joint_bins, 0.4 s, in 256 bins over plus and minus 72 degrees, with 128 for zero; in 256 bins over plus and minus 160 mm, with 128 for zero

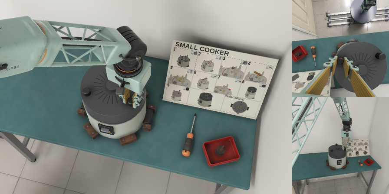R joints 38 40 94 0 46 156, 678 -501 1013, 0 0 -100, 24 97 0, 28. Torso joints 146. Base. Camera 168 -679 2141, 43 10 -90, 24 -97 0

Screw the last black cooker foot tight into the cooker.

128 128 128 128 128 128 62 128 128 128 128
